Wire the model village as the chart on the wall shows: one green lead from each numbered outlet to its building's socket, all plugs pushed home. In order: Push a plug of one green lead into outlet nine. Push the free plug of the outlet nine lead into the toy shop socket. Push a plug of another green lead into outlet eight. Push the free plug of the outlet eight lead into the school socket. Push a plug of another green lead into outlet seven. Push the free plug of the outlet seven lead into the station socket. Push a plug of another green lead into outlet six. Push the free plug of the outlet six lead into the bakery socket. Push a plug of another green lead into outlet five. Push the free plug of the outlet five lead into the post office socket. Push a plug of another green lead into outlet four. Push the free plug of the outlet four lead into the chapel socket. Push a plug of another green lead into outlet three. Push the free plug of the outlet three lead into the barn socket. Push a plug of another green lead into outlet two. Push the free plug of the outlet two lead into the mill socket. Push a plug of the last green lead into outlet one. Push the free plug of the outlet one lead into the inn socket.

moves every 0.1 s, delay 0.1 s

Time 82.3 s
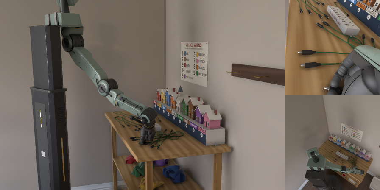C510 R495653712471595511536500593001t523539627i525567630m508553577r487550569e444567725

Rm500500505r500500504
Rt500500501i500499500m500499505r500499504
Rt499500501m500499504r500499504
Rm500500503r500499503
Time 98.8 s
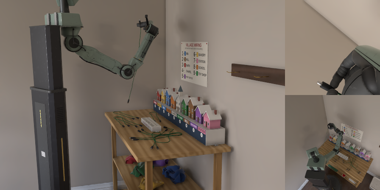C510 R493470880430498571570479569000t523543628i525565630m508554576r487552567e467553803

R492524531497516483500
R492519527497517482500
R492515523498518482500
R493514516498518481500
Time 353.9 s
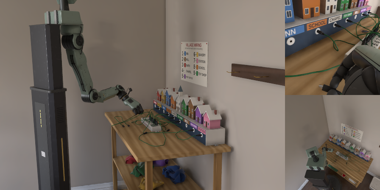C510 R492644870538588527559500419000t523542628i525565631m508554575r487552567e403595805

Re501519501
Re501519502
Re501519502
Re501519503
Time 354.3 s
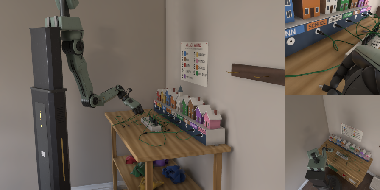C510 R492644870538588527559500419000t523542628i525565631m508554575r487552567e404604805

Re502519503
Re502519503
Re502519504
Re502519504
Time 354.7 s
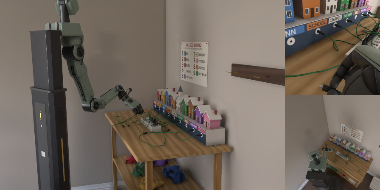C510 R492644870538588527559500419000t523542628i525565631m508554575r487552567e404612806

Re503518504
Re503517505
Re503517505
Re503517505
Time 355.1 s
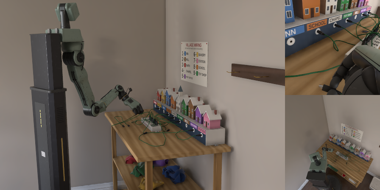C510 R492644870538588527559500419000t523542628i525565631m508554575r487552567e405620808

Re503517506
Re503517506
Re503514505
Re502511504
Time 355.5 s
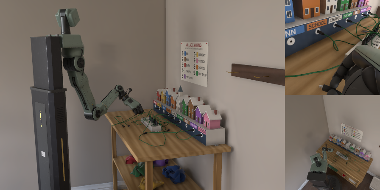C510 R492644870538588528559500419000t523542628i525565631m508554575r487552567e407627810

R501501500e502508504
Re502507503
Re501506503
hold
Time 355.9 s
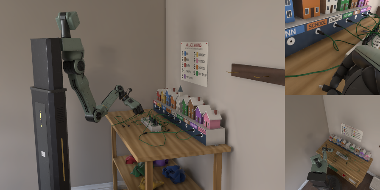C510 R492644870538588527559500419000t523542628i525565631m508554575r487552567e408631811

Re500503501
hold
hold
hold
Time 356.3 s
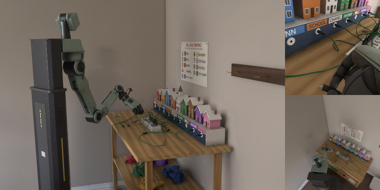C510 R492644871538588527559500419000t523542628i525565631m508554575r487552567e408632811

hold
R500500503
R501499507501501501500
R505496516505502503500
R508493526509504505500
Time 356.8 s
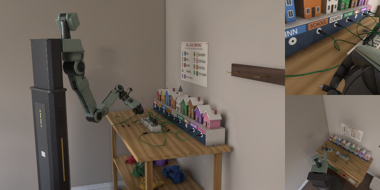C510 R493643874537588530557504418000t523542628i525565631m508554575r487552567e410630814

R512490539514507508500t503509496m500500501
R515488549519509511500t503511495i502490494
R516487552522510514500t503513494i502488493
R516487551524511515500t503515493i502486491
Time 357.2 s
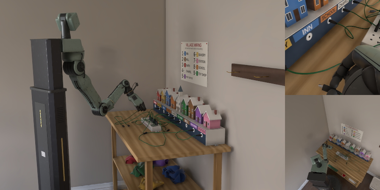C510 R499638895529583548543534416000t523542628i525565631m508554576r487552567e421618828

R516487552525511514500t503517492i503485490
R516489552524511514500t504518490i504483488
R517495551521510513500
R519502547518508510500
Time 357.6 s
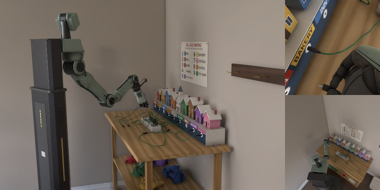C510 R507634919524567570519568429000t523542628i525565631m508554576r487552567e433604837

R518512532512505506500
R516520516506502503500
R511518505
R507510501
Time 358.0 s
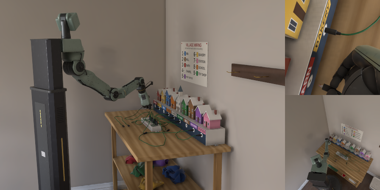C510 R514640929524560576511576436000t523542628i525565631m508554576r487551567e438596840

R502506500t503517491i503484489
R500502500t503513494i503488492m500501499r500501500
Rt502509496i501491495m500501498r500501499
Rt502507497i501492495m500500499
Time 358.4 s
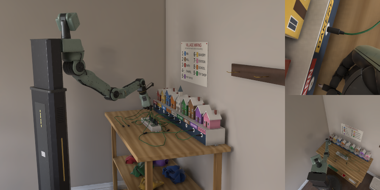C510 R514641929524560576511576436000t523542628i525565631m508555575r487552567e439596840

Rr499500500
hold
R503500500501497499500
R506500501501493498500
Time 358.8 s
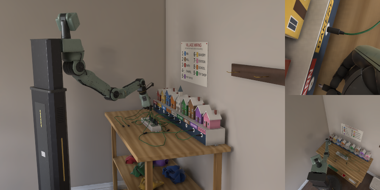C510 R515641929523560577513576437000t524542628i525565631m508554575r486552566e439597839

R507500501500494498500
R507499501500497499500
R505499501
R505499501
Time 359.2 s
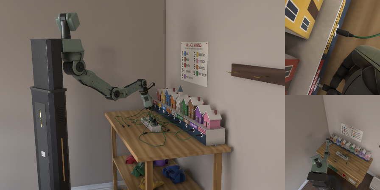C510 R517641929519559578518576438000t524542628i525565631m508554575r486552567e441595839

R505500501
R505499501
Rt502510496i502491495m500500501r501500501
Rt502512494i502489493
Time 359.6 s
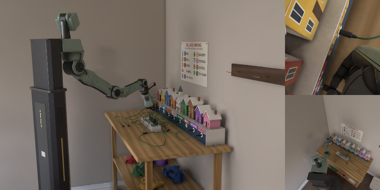C510 R518641930519559578518576438000t523542628i525566631m508554575r486552567e442593840

R502500501t503514494i503487492
Rt503515492i503485490
Rt504517491i504484489
Rt504518491i504483489
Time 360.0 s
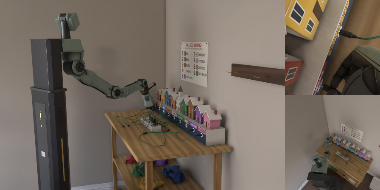C510 R519641930519559578518576438000t523542628i525566631m508554576r487552567e442593840

R503499501
hold
R505498501
R506498502
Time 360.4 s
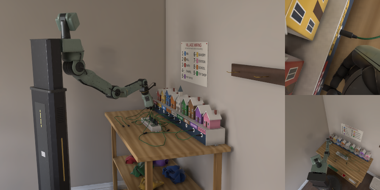C510 R519641930519559578518576438000t523542628i525566631m508554576r487552567e442593840

R508497503
R510496503
R512496504
R511497504
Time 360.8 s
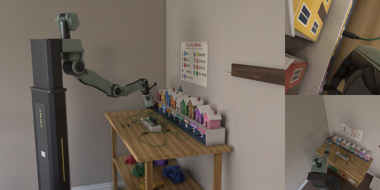C510 R520641931519560578518576437000t522543628i525566631m508554576r487552567e443590841

R510496503t502517490i504482488
R510496504
hold
hold
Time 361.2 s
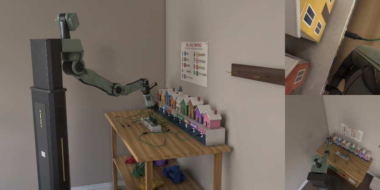C510 R521641931519560578517576437000t519543627i525567631m508554576r487552567e444588842

R504497501t504514493i503484490
R500497500t502506497i502493496
Rt499500500i499500500
Rt499499500i499500500
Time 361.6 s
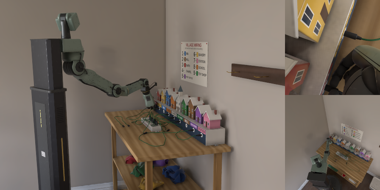C510 R521641930520559578517576438000t520543627i525567631m508554576r487552567e443590841

R501497501t500499500i499501500
Rt500498500
R498498500t500497500i500502499
R496495496t500494500i499507499m500499503r500499502
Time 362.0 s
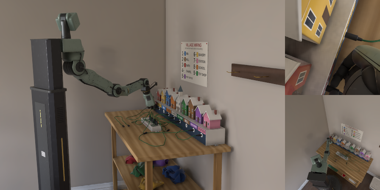C510 R521640930520559578518576438002t519541627i524570632m508554576r487552567e443590841

R493487489t502491502i499512498m500498508r500497507
R490480482500499500500t502489502i498515498m500498509r500497508
R490475477499498498500t502489502i499511500m500499508r500498508
R491473473499496497500t500489502i499509500m500500506r500499505
